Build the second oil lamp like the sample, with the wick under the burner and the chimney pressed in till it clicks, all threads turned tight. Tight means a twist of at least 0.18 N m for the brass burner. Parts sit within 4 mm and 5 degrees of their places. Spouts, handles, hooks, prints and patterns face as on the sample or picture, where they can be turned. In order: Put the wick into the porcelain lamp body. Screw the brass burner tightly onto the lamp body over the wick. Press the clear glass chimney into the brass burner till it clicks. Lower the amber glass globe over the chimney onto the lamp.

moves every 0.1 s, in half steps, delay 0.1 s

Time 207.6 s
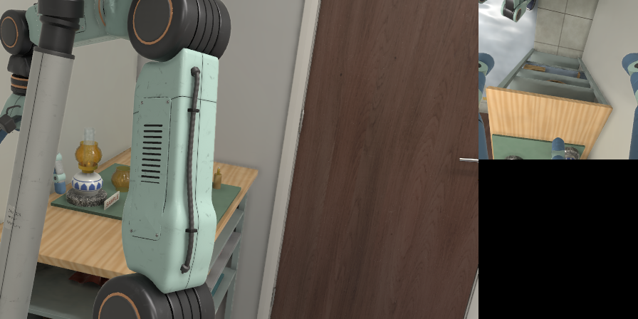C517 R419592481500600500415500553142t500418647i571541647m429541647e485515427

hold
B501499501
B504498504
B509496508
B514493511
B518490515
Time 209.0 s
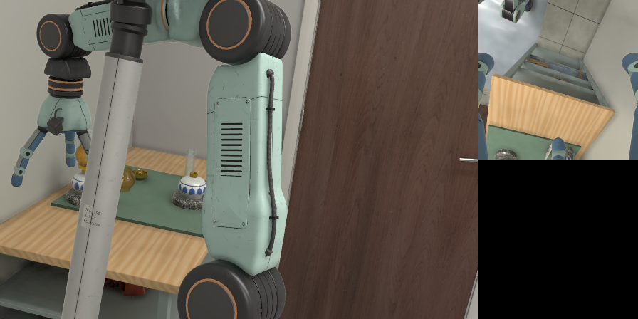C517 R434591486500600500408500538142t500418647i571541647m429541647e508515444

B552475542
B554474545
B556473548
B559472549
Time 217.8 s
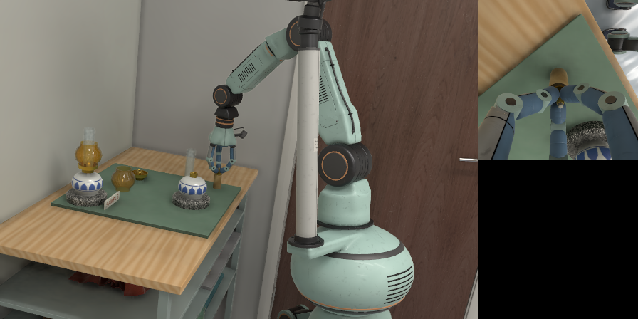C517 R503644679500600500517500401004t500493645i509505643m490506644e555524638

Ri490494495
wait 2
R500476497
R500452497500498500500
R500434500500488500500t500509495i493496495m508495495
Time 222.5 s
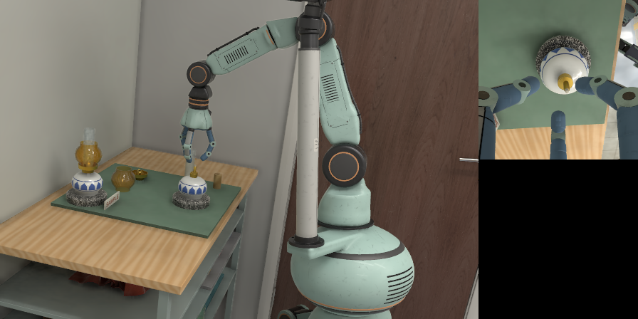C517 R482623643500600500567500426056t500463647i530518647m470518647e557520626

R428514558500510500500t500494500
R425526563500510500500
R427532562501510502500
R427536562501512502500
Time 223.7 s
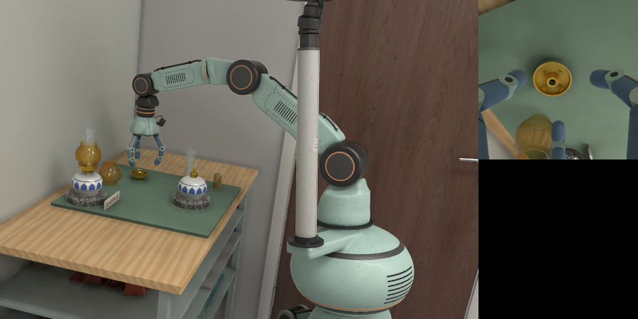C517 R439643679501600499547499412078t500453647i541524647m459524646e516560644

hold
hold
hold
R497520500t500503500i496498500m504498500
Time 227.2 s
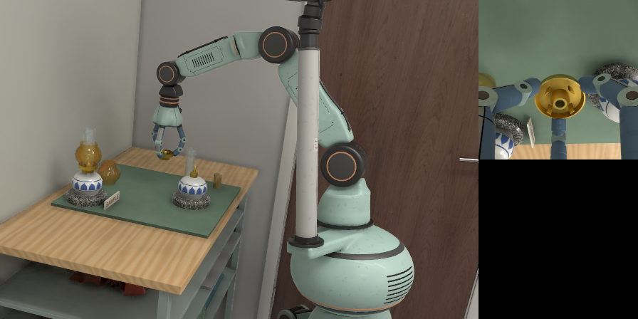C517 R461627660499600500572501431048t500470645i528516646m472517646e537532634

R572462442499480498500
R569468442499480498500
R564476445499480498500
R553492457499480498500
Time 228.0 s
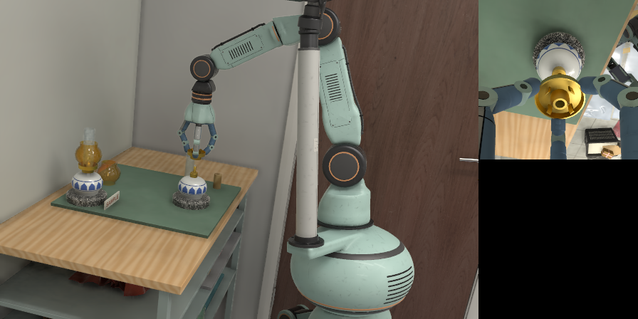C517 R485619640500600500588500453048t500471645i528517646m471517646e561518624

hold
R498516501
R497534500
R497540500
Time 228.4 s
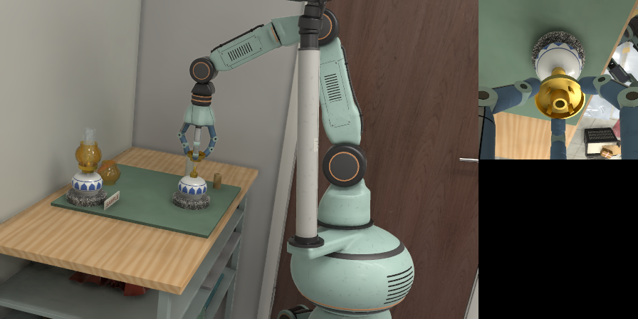C517 R485621640500600499588500453048t500471645i528517646m471517646e560518625

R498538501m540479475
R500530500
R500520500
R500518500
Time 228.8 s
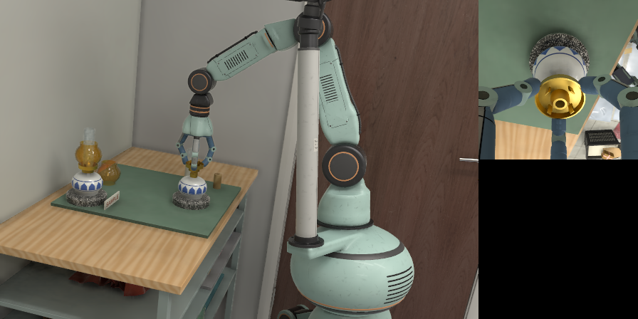C517 R484629640500600499588500453048t500471645i528517646m472517646e556520626

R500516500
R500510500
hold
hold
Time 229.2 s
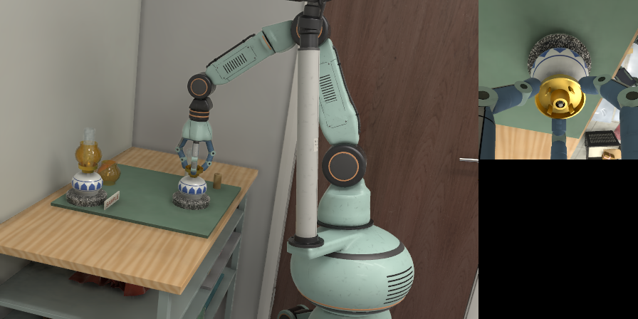C517 R484632640500600499588500453048t500471645i528517646m472517646e554521626

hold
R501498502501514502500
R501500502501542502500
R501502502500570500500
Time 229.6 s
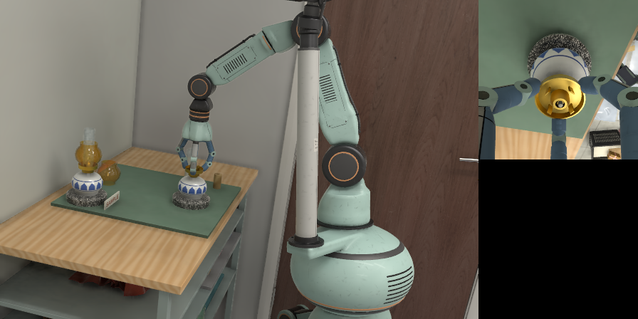C517 R484632640500600500584500446048t500471645i528517646m472517646e555521626

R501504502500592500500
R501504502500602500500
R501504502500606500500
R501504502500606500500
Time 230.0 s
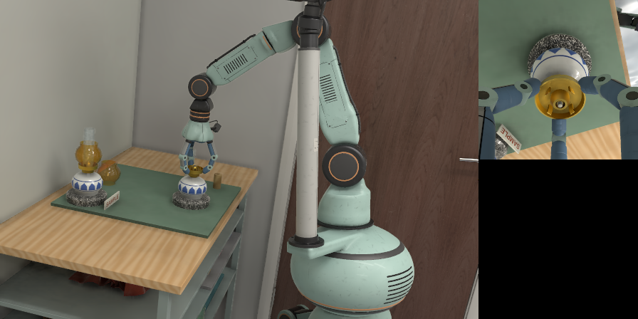C517 R485632640500600500529500404048t500471645i528517646m472518646e555520626

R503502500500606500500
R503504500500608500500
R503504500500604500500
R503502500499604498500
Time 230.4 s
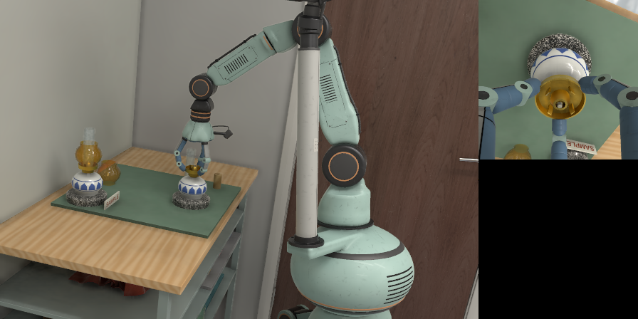C517 R485632640499600500451500413048t500471645i528517646m472518646e555520626

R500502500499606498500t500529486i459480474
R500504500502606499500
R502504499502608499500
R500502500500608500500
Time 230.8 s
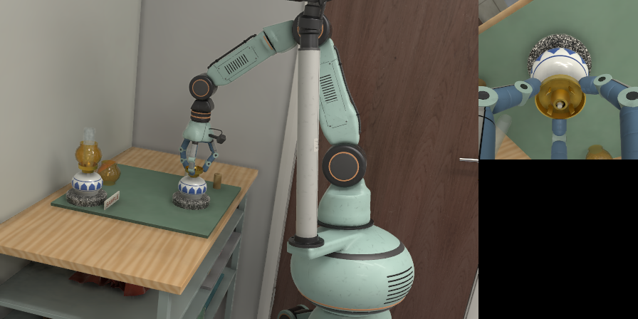C517 R485632640500600500403500476048t500471645i528517646m472518646e555520626

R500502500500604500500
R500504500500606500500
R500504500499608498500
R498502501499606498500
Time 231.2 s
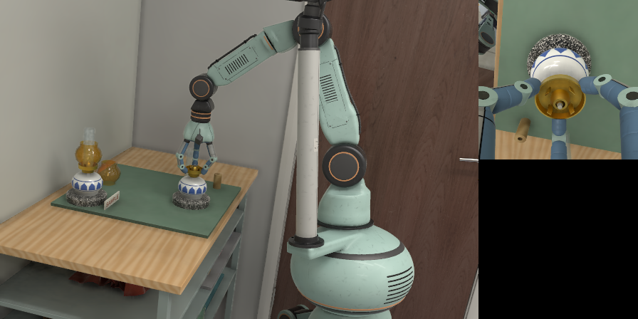C517 R485632639500600500415500553048t500471645i528517646m472517646e555520626

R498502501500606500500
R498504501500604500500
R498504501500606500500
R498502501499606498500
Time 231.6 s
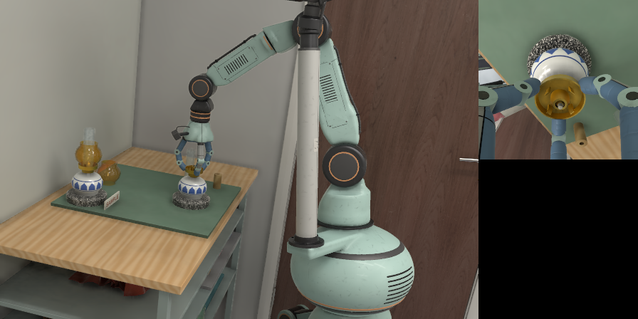C517 R485632639500600500489500599048t500471645i528517646m472517646e555520626

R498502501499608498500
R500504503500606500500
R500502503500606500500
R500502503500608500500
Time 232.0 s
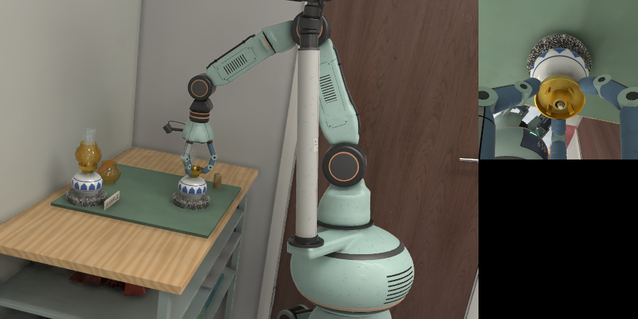C517 R484632639500600500565500576048t500471645i528517646m472517646e554521626

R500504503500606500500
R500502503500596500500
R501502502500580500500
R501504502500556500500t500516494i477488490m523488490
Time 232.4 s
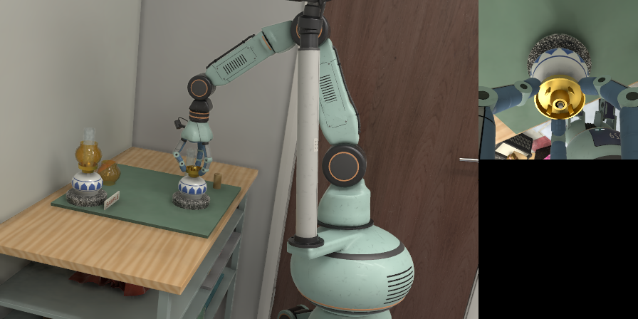C517 R484632640500600500598500521048t500471645i527517646m471517646e554521626

R501504502500526500500t500499500i499500500m501500500
Rt500498500i502501500m499501500
R500502500t500496500i503502500m497502500
Rt500493500i505503500m496503500
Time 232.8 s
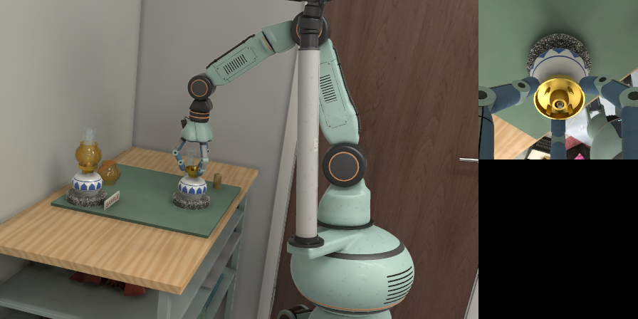C517 R484632640500600500600500502053t500468646i529518646m469518646e554521626

R500502500t500492501i506502501m495503501
R500500500t500495501i504501501m497501501
R500496500
R500496500500492500500
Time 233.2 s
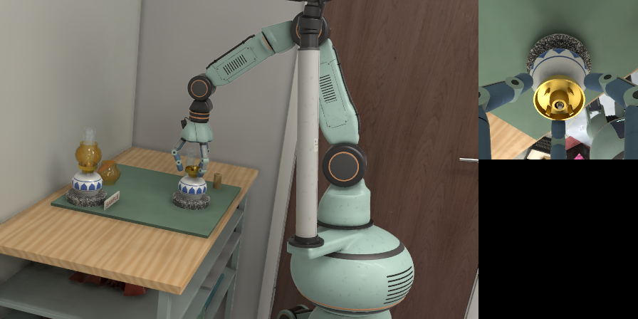C517 R484632640500600500600500503065t500460646i535520647m465520647e554521626

R500498500500478500500m501500500
R499500498500452500500
R500500497500422500500
R502500499500404500500
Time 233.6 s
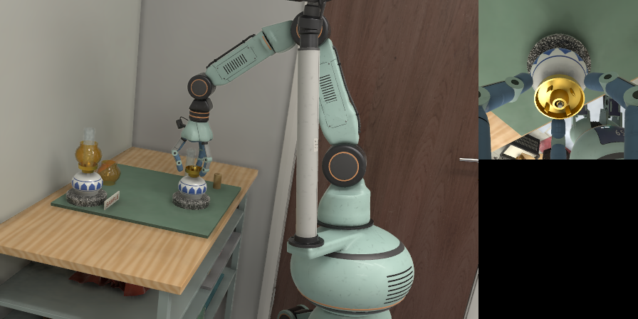C517 R484632640500600500595500530065t500460647i535520647m465520647e554521626

R502500499500398500500
R502500499500396500500
R502500499500396500500
R502500499500396500500
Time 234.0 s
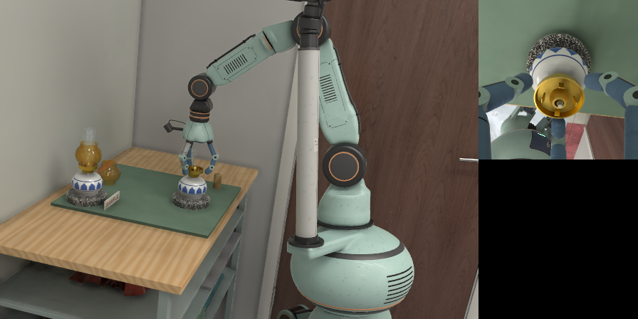C517 R485632639500600500547500588065t500460647i535520647m465521647e555520626

R502500499500398500500
R501500502500398500500
R501500502500400500500
R501500502499398498500
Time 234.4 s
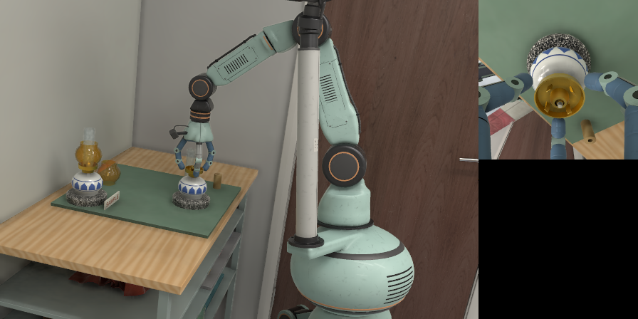C517 R485632639500600500472499596065t500460647i535520647m465521647e555520626

R503500500499396498500
R501500502500398500500
R501500502500398500500
R501500502500396500500
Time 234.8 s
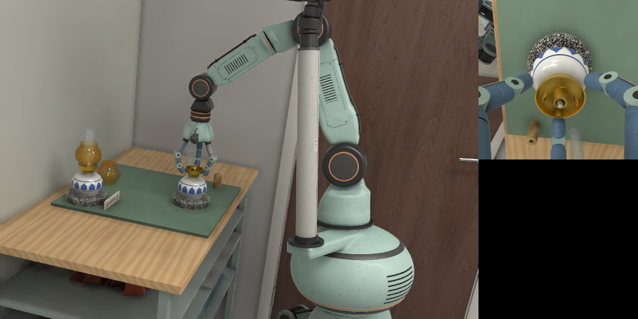C517 R485632640500600500412500548065t500460647i535520647m465521647e555520626

R500500503500398500500
R500500503500398500500
R498500501500396500500
R498500501500398500500
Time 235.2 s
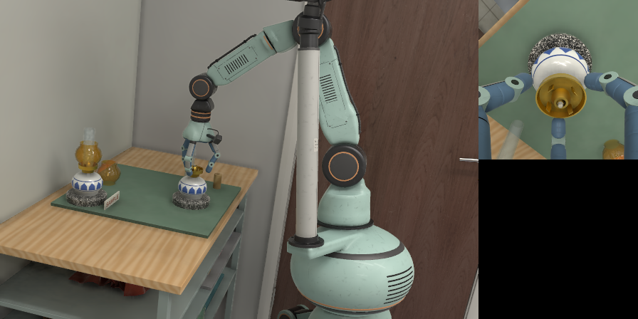C517 R485632640500600500404500471065t500460647i535520647m465521647e555520626

R498500501500400500500
R498500501500398500500
R498500501500396500500
R498500501500396500500
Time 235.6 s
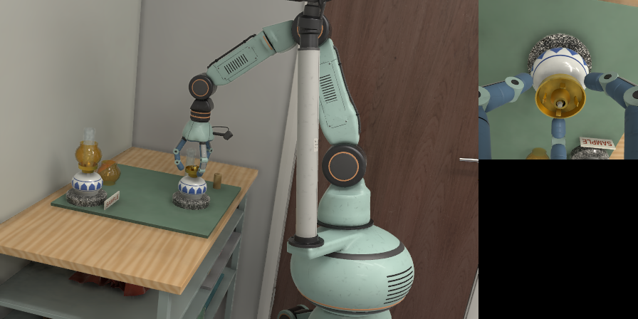C517 R485632640500600500451500413065t500460647i535520647m465521647e555520626

R498500501500396500500
R498500501500398500500
R499500498500400500500
R499500498500400500500
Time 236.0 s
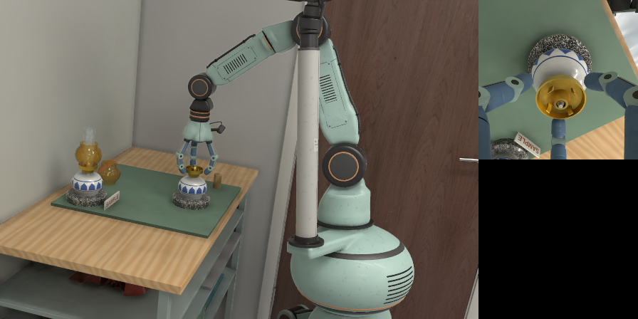C517 R485632640500600500527500404065t500460647i535520647m465521647e555521626

R499500498500398500500
R499500498500406500500
R499500498500422500500
R500500500500446500500t500505500i496497500m504497500
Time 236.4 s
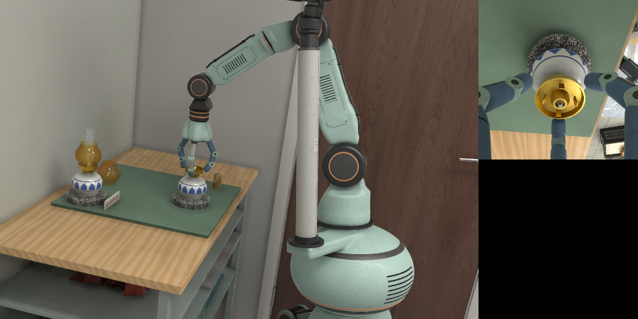C517 R484632640500600500584500446065t500460647i535520647m465521647e554521626

R500500500500476500500
Rt500505500i496497500m505497500
Rt500505500i495497500m505497500
Rt500505500i495498500m501500500
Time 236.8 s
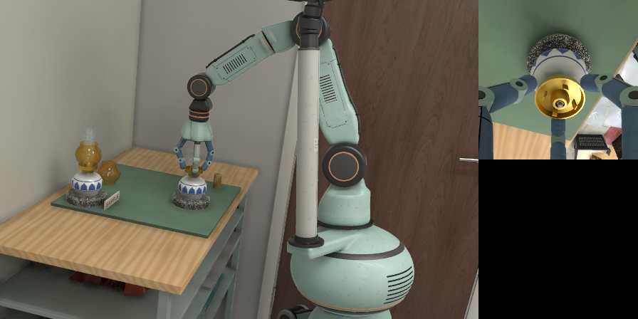C517 R484632640500600500592500462054t500466647i531517647m469518647e554521626

Rt500505500i499500500
Rt500501500i498499499m502499499
R500502500t500512496i482490493m519489493
Rt500525489i467481482m534480482
R500502500t500533482i459476472m542476472
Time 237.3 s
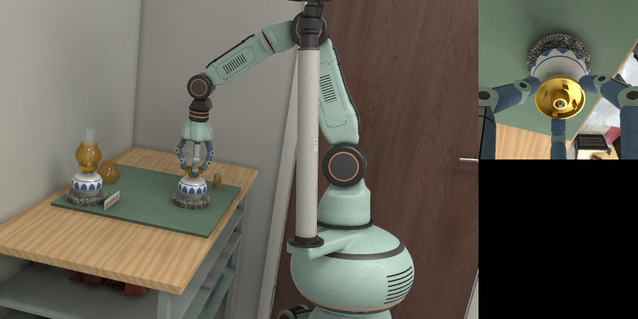C517 R484632640500600500592500462050t500469647i529517646m470518647e554521626

Rt500532483
Ri460478473m541477473
R500502500
hold
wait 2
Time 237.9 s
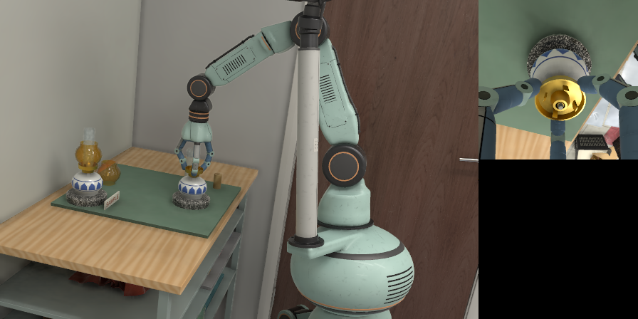C517 R484632640500600500592500461047t500471645i528516646m471516646e554521626

R502502499
hold
hold
R500504500
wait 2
R502504499500514500500i460479474m542478474
R503504500500542500500
R501504502500570500500
R503502500500594500500
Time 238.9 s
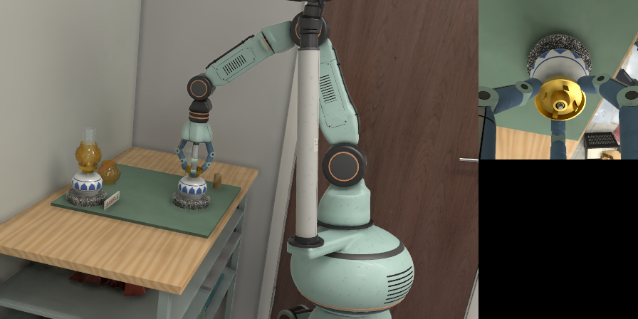C517 R484633640500600500586500449047t500471645i528516646m471517646e554521626

R503504500500606500500
R503504500500610500500
R503504500500610500500
R503504500500608500500
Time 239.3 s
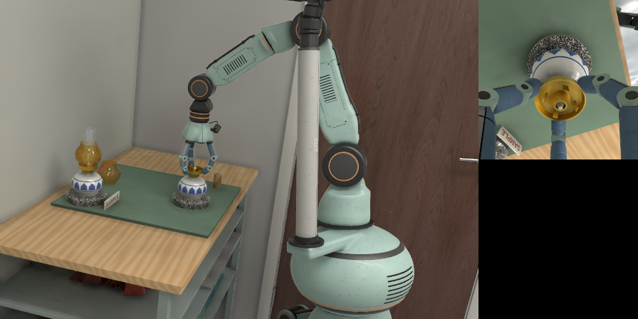C517 R485633640500600500528500404047t500472645i528516646m471517646e554521626

R502502499500610500500
R502504499502610499500
R500504500502608499500
R500502500500608500500
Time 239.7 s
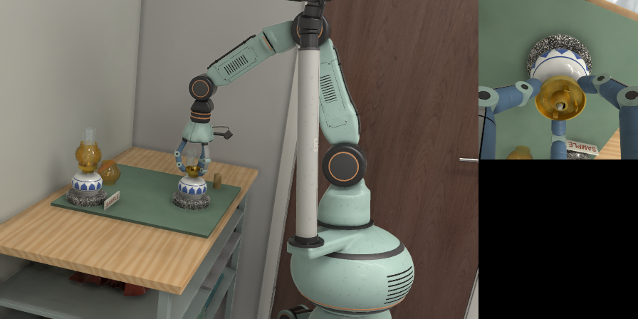C517 R485633640500600500448500414047t500472645i528516646m471517646e555521626

R500502500500608500500i459480474
R500504500500608500500
R499504498500608500500
R499502498500608500500
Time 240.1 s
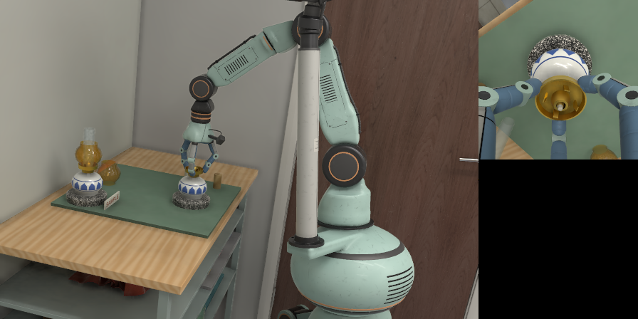C517 R486633640500600500402500479047t500472645i529516646m472517646e555520626

R498502501502610499500
R498502501499610498500
R498504501499610498500
R498504501500608500500
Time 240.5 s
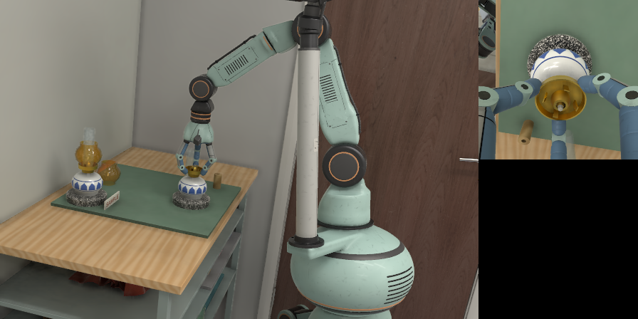C517 R485633639500600500424500565047t500472645i529516646m472517646e555520626

R498502501500610500500i458481474m540477474
R498502501500610500500
R500502503499608498500
R500504503499610498500
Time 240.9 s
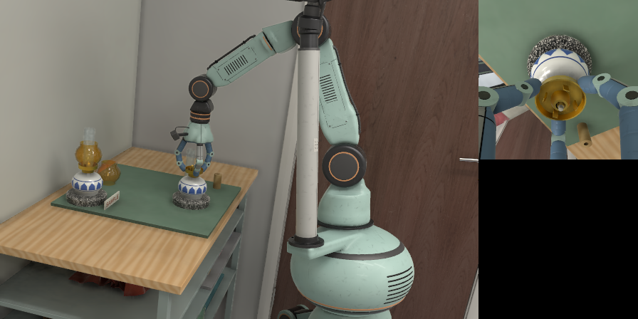C517 R485633639500600500485500599047t500472645i528516646m471517646e555520626

R500504503500610500500
R500502503500608500500
R500504503499608498500
R500504503499608498500
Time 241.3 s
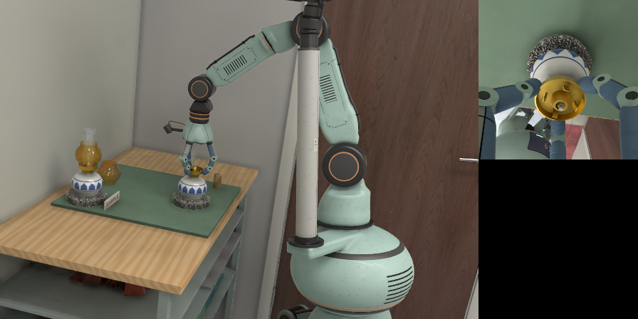C517 R484633639499600500562500578047t500472645i528516646m471517646e554521626

R501502502500598500500
R501502502500586500500
R501504502500558500500t500516494i476489491m523488491
R503502500500526500500t500501500i499500500m501500500
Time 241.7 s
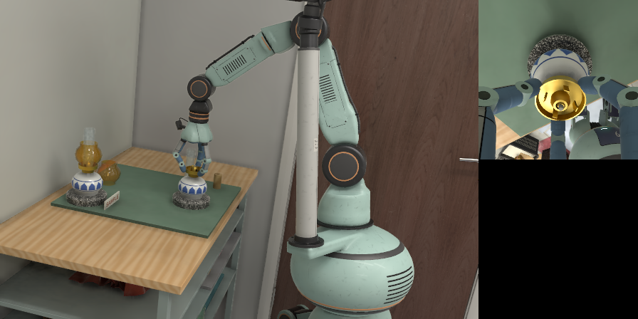C517 R484633640500600500599500516047t500472645i528516646m471516646e554521626

Rt500498500i502501500m499501500
R502504499t500497500i503502500m497502500
Rt500493500i505504500m495503500
Rt500491500i506504500m495503500
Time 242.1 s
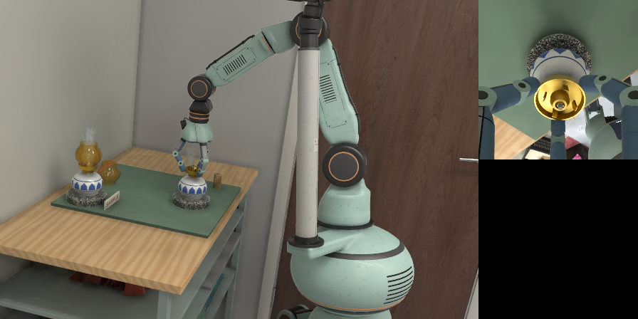C517 R484633640500600500600500504053t500468646i531517646m469518646e554521626

Ri503502500m498502500
Rt500497500
R500498500500492500500
R500492500500478500500t500500501
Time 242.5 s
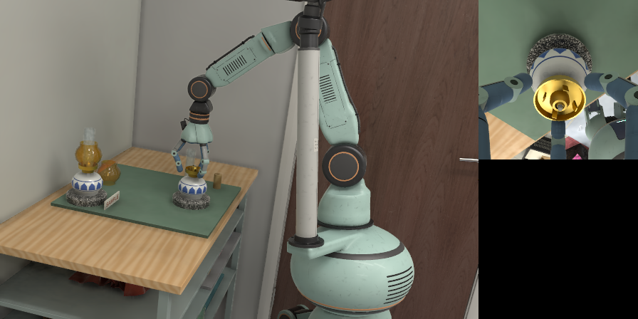C517 R484633640500600500600500505065t500460646i535520646m465521646e554521626

R500492500500452500500i500500501
R500496500500422500500
R499500498500404500500
R500500497500398500500
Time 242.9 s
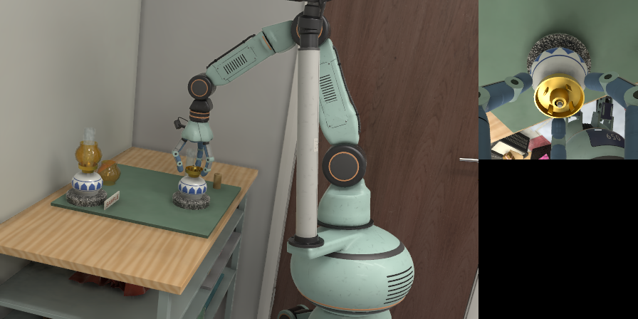C517 R484632640500600500592500540065t500460647i535521647m465521646e554521626

R502500499500398500500
R503500500500396500500
R503500500500398500500
R502500499498398501500
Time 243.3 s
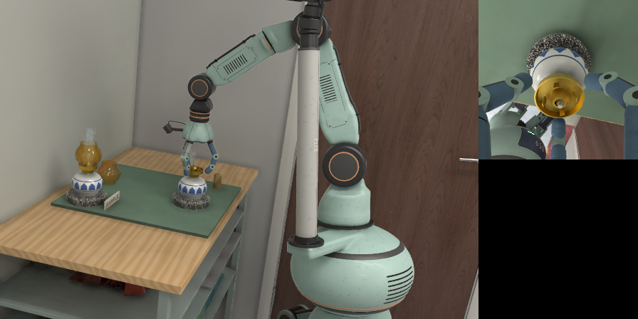C517 R485632639500600500537500593065t500460647i535520647m465521646e555520626

R502500499498398501500
R501500502500396500500
R501500502500398500500
R501500502500400500500
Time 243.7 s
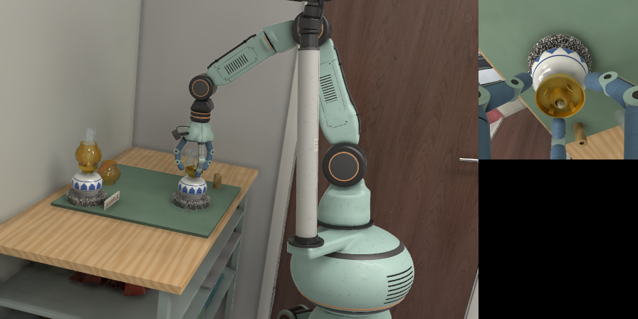C517 R485632639500600500452500588065t500460647i535520647m465521646e555520626

R501500502500398500500
R501500502500396500500
R501500502500398500500
R500500503500396500500
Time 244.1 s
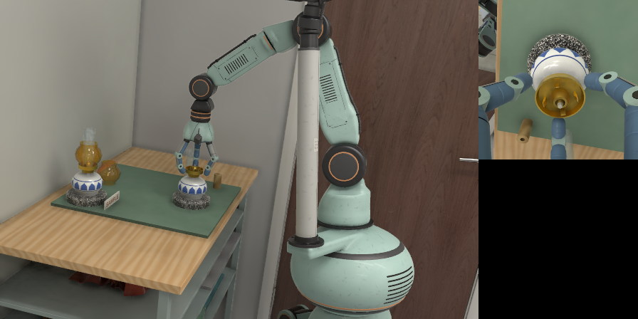C517 R485632640500600500408500538065t500460647i535520647m465521646e555520626

R500500503500396500500
R500500503500396500500
R498500501500396500500
R498500501500398500500
